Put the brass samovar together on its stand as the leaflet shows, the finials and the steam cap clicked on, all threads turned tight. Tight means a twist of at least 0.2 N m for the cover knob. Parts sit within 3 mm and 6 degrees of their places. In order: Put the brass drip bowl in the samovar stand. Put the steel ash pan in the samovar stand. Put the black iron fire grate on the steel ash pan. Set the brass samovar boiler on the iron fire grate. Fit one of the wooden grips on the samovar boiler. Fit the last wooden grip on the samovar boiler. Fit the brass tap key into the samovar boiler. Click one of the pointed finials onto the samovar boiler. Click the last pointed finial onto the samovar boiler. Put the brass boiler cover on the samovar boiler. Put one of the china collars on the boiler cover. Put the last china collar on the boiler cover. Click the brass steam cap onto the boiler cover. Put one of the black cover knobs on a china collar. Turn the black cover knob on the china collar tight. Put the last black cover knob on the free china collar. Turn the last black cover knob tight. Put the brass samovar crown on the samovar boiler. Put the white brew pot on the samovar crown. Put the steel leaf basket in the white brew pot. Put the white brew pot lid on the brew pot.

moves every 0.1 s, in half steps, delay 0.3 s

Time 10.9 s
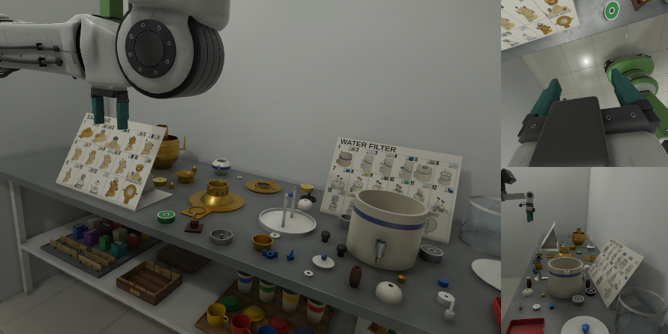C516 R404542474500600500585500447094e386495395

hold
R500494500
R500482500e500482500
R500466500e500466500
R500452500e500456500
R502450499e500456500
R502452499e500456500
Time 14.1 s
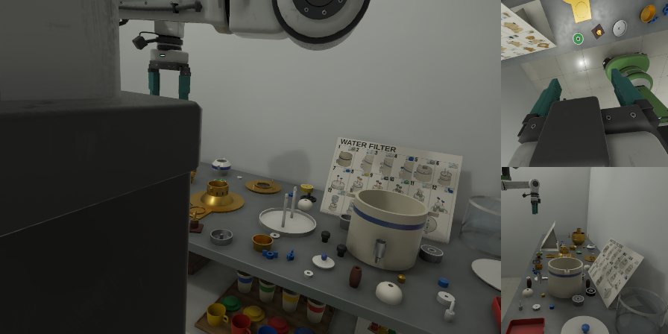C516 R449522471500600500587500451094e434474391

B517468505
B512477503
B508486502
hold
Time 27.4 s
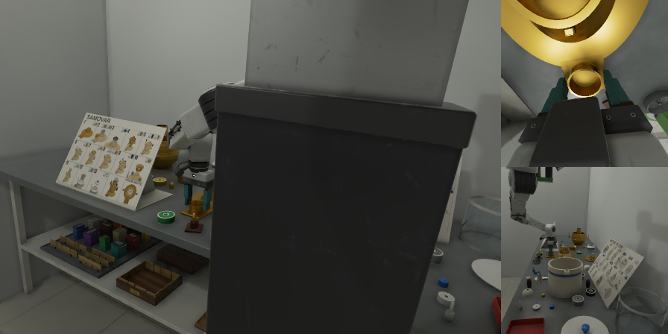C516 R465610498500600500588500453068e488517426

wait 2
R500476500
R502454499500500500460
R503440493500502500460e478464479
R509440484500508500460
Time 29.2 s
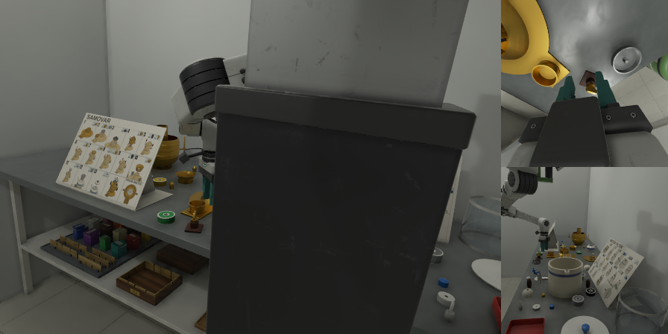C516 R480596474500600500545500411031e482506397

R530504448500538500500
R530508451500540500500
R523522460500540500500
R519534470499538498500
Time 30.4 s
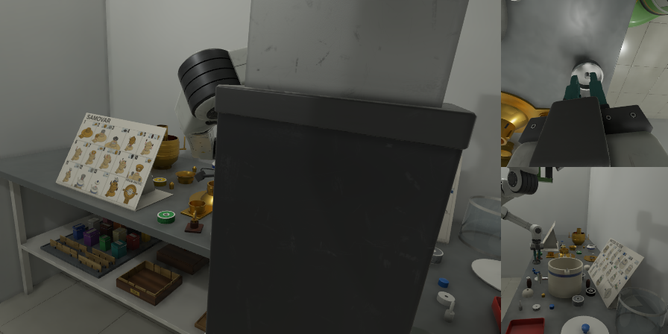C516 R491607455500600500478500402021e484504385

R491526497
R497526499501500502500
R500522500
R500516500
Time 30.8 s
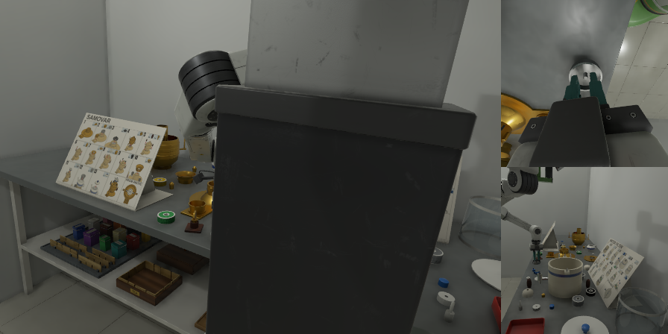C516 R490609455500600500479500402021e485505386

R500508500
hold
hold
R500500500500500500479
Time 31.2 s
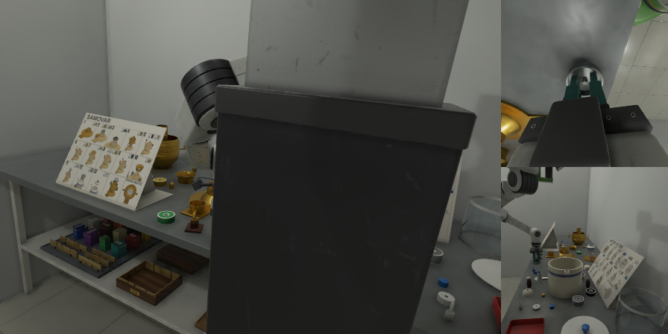C516 R489614455500600500479500402021e486508386

hold
hold
hold
hold
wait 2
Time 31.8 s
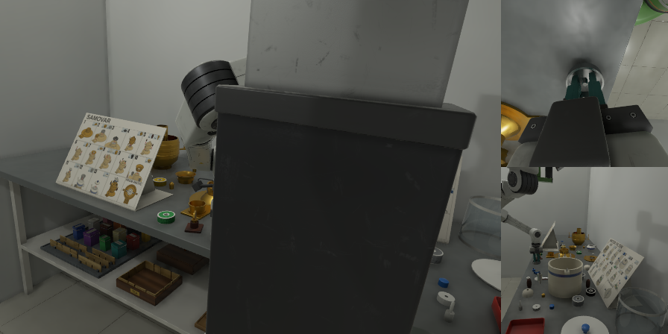C516 R489614455500600500479500402013e486509387

hold
R500480500
R499458503
R497438514
R495430532
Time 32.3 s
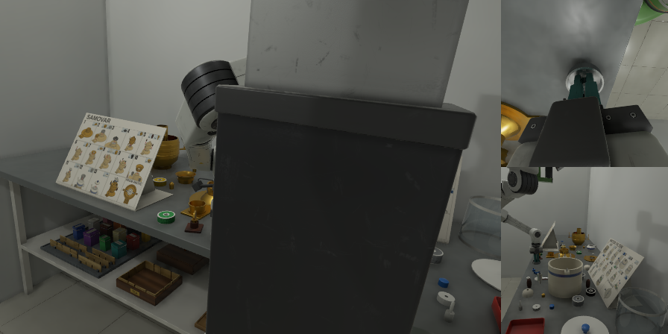C516 R489614455500600500479500402009e486509387

R493432561
R490442584
R486458601
R485470607
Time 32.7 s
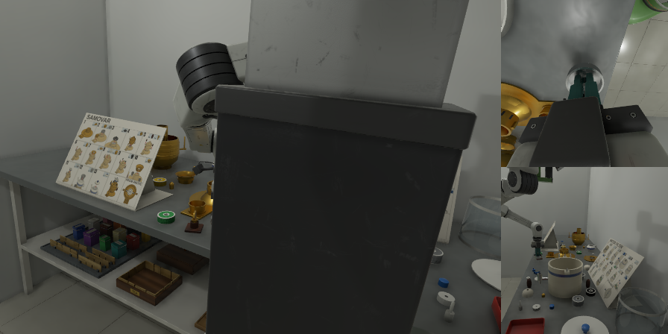C516 R488601460499600500479500402009e483502387

R487476608
R488476610e497496599
R486478611e503492600
R485478609
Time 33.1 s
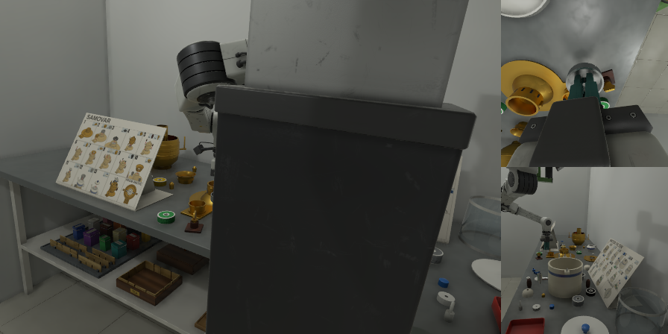C516 R486592481500600500479500402009e479500404

R487478608
R487478606
R488484596
R488492578
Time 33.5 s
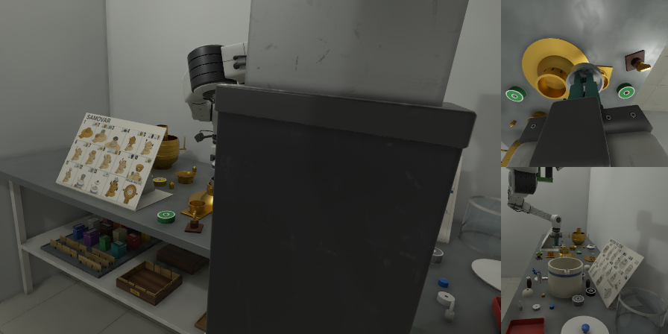C516 R483588505500600500479500402009e480499425

R493510551
R497524524
R497520507
hold
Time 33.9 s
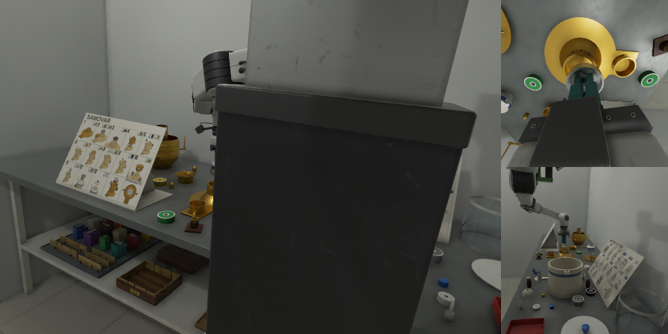C516 R480586524500600499479500402009e486500447

R500500500
hold
R500502500
R499510498
R501520497e503506505
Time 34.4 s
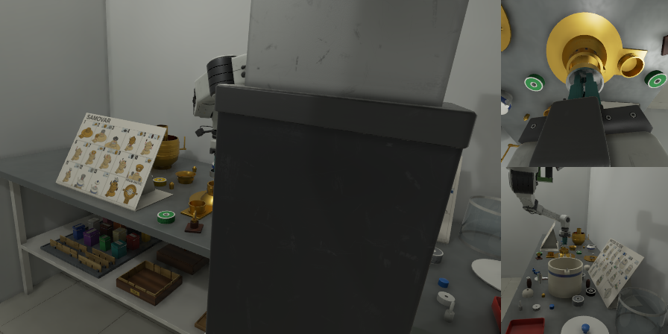C516 R480589525500600500479500402009e488502448

R502522499
R500520500
R500518500
R500516500
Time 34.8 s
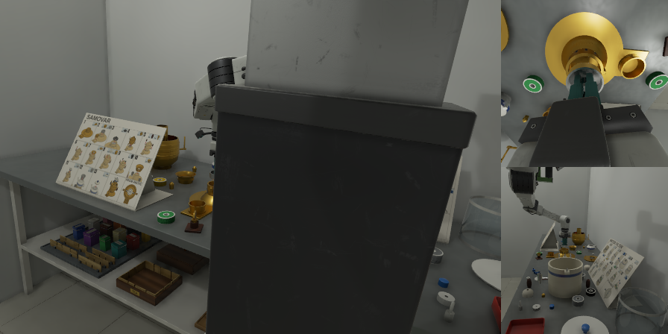C516 R480591525500600500479500402009e488503448

R500512500
R500510500
R500508500
R500506500
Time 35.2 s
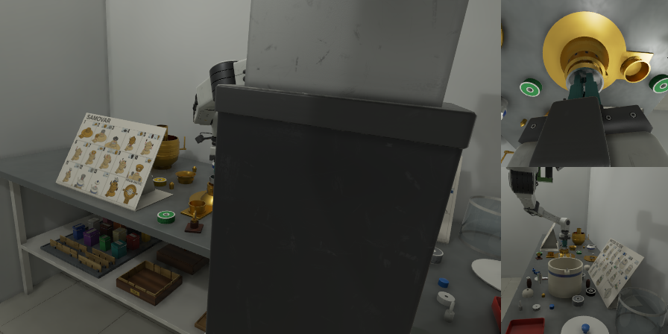C516 R480595525500600500479500402009e489505449

R499504498
R502504499
hold
R500500500
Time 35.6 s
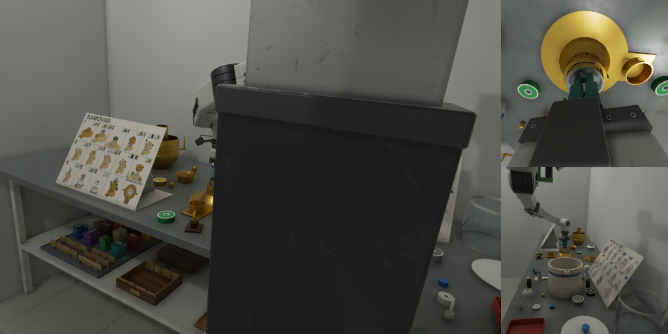C516 R480597525500600500479500402009e490507450

hold
hold
R500512500
R500524500
R502530499
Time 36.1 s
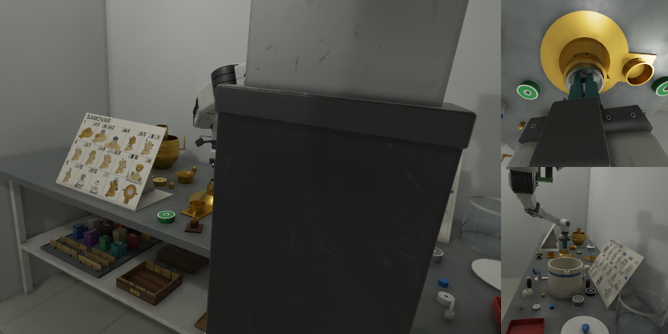C516 R480598525500600500479500402009e490507450

R500528500
R500522500
R500514500
hold
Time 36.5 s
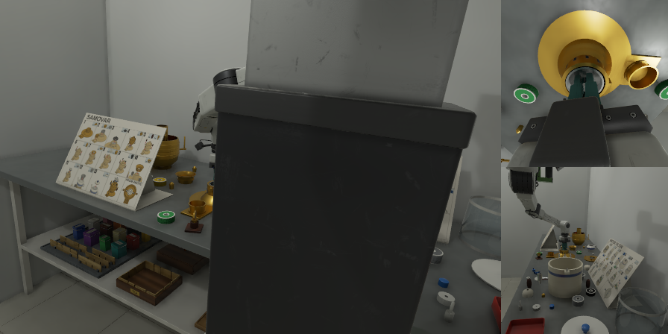C516 R480602525500600500479500402009e492509451

R500502500500500500510
R499502498500500500505
hold
hold
hold
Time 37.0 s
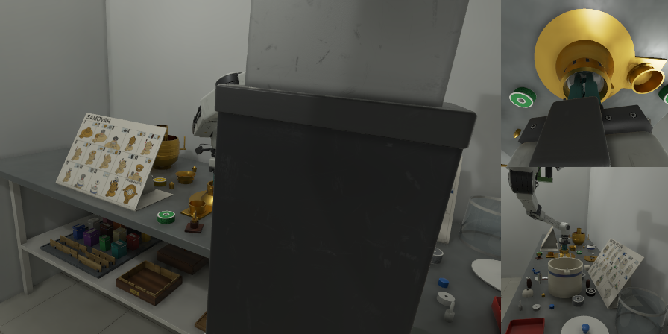C516 R480605525500600500479500402009e493511452

hold
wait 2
R502476499
R503454501500500500514e482470491
R506444501e479464490
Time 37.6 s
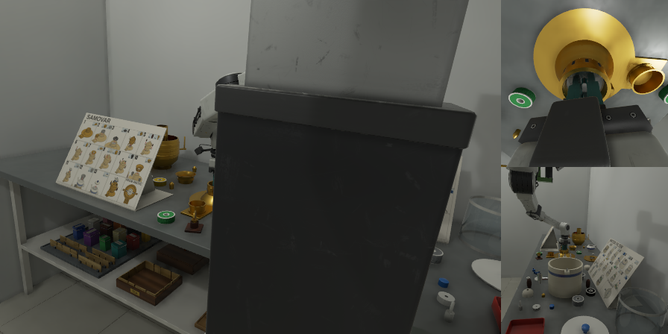C516 R480606525500600500479500402014e493512451

R516448506499502498500e485468496
R543454514499504498500
R571464522500506500500
R591478527500508500500
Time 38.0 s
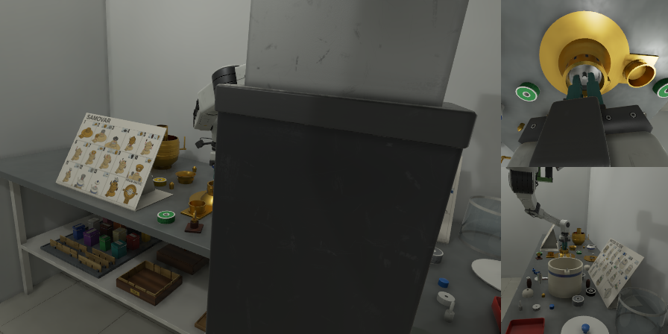C516 R480598525499600500479500402014e490507450

R601490531500508500500
R606500532500508500500e524500542
R608508531500508500500e530502547
R606510532500508500500e535506551
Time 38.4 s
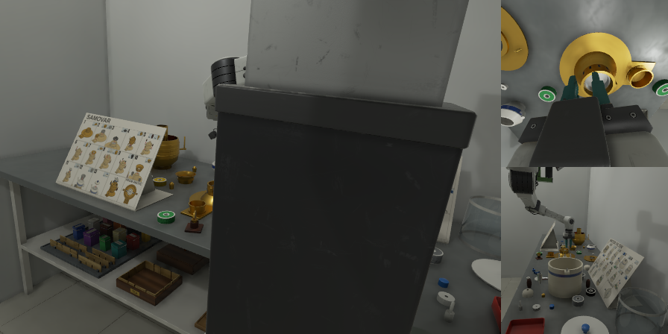C516 R494590529500600500475500403028e490503452

R606512532499508498500e540510552
R606512532499510498500
R606510532500510500500
R606510532502508499500
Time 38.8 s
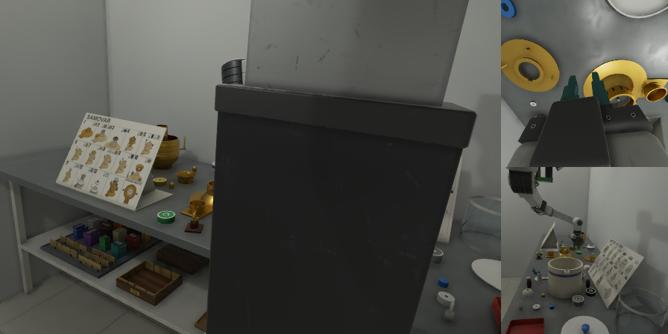C516 R516592536500600500469500405028e496503462

R606510532502508499500
R606510532500508500500
R603512531500508500500e570506554
R591520527500508500500e569508545
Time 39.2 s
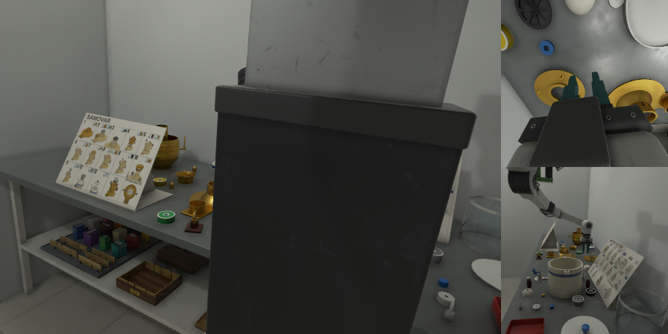C516 R542594544500600500462500407028e510507476

R573528523502508499500e562514535
R548538513502506499500
R521538505501504502500
R506526501
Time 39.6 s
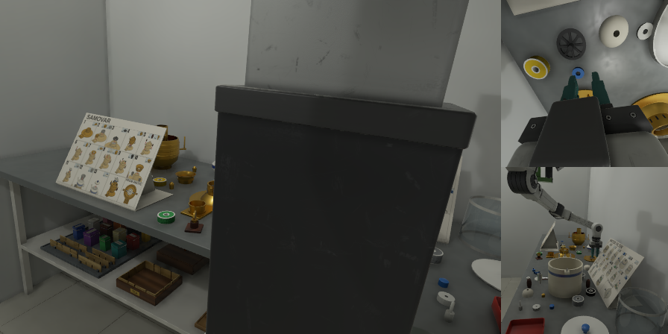C516 R562598550500600499456499410028e524509486

hold
hold
hold
R515504490
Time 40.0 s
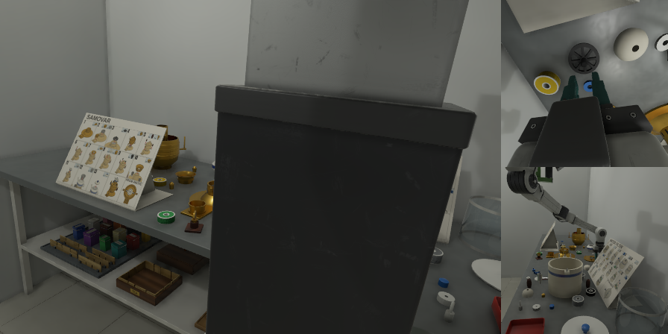C516 R567605552500600500454499411028e529512487

R528512481502500499500
R526526482
R513536491
R505534497
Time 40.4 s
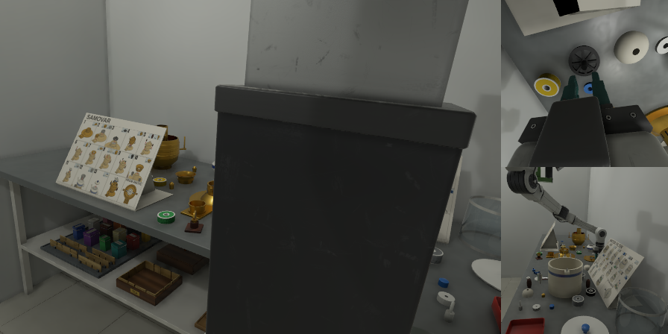C516 R569605550500600500454500411028e529512487

R502524499
R500512500
hold
hold
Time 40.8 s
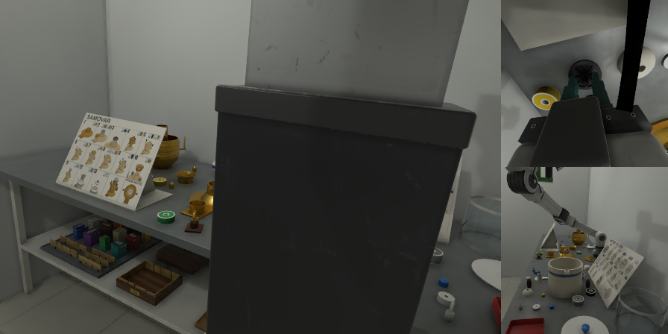C516 R572613548500600500454500411028e532517486

R500498500500500500472
hold
hold
hold
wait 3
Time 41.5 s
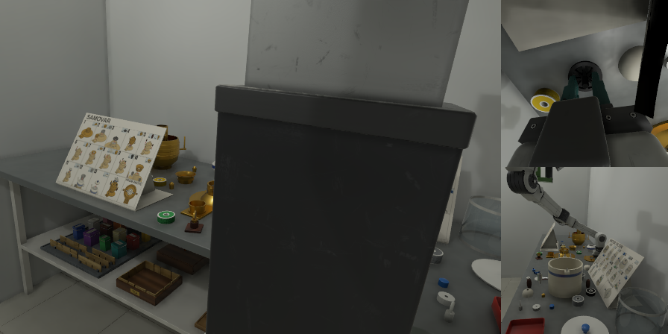C516 R572613549500600500454500411028e532517486

hold
hold
hold
R500480500
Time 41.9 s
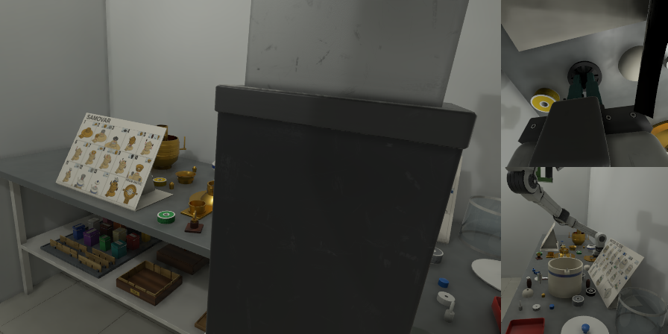C516 R572613549500600500454500411011e532517486

R497460499
R483438497e461464500
R467430491e447458493
R441430484e432460478
R418442479e426466466
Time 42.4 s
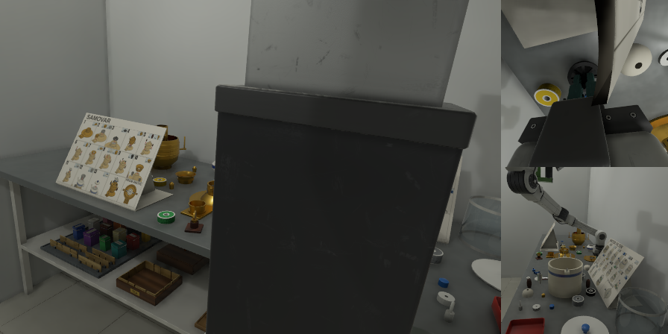C516 R571608549500600501454501411011e530515486

R401460475e426474456
R396474472e430482451
R394482473e436484449
R393484474
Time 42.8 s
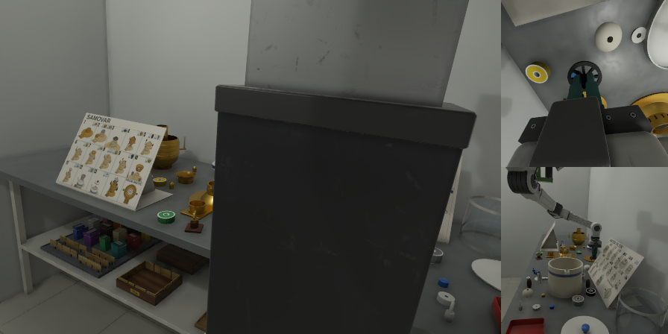C516 R557594545500600501454501411011e516507481

R393484474
R392482472
R393482471
R394484473e462484451
